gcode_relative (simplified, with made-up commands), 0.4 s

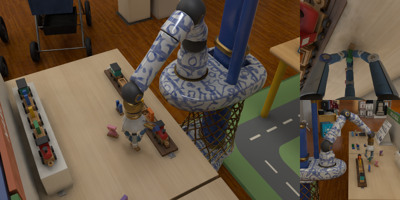R 465 225 863, 0 -1 -100, 100 8 0, 11, tips 0 -14 146, 13 7 146, -11 6 146. Base. Camera 765 905 1796, -34 -63 -70, -88 47 0

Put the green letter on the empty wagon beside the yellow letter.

G91 G1 X0.1 Y0.1 Z9.7 A0.0 B0.0 C0.0 S0.0
